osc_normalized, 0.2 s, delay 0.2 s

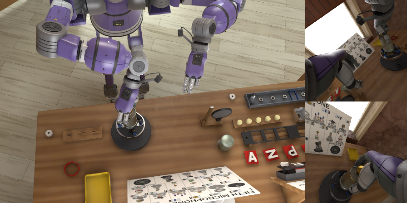R 542 -10 199, 0 1 -100, 79 -62 0, 62, tips 12 8 124, 25 84 125, 6 85 125, -11 41 60. L 474 230 243, 20 -8 -98, -91 35 -21, 46, tips 15 -16 124, 24 -77 125, 6 -77 125, -10 -40 66. Base. Camera 988 -22 1147, -45 10 -89, 17 99 3

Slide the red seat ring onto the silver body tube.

[0.000, 0.000, 0.000, 0.000, 0.000, 0.000, -0.28, 0.000, 0.000, 0.000, 0.000, 0.000, 0.000, 0.000, 0.000, 0.000, -0.005, 0.001, 0.007, 0.000, 0.000, 0.000, 0.000, 0.000, 0.000, 0.03, 0.000, 0.000, 0.000, 0.000, 0.000, 0.000, 0.000, 0.000, 0.000, 0.000, 0.000, 0.000, 0.000, 0.000, 0.000]
